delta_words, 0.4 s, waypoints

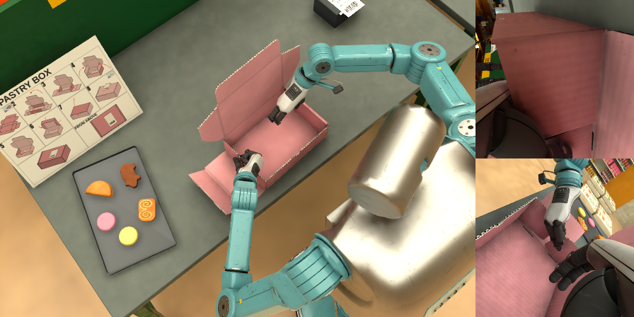R 57 1414 771, -9 99 12, -78 0 -63, 61, tips 15 9 125, 21 84 125, 5 84 125. L -91 1479 658, -54 58 61, -75 -1 -66, 0, tips 16 -38 124, 17 -49 125, 6 -45 63. Base. Camera 1527, -6 91 40, 100 6 0

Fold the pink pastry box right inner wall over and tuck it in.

R left 12 down 81 near 7 tipnear 1 tipright 1 close 1t500500500i500500500m500500500 L right 0 tipaway 0t503471486i507531481m500500500 B500500500
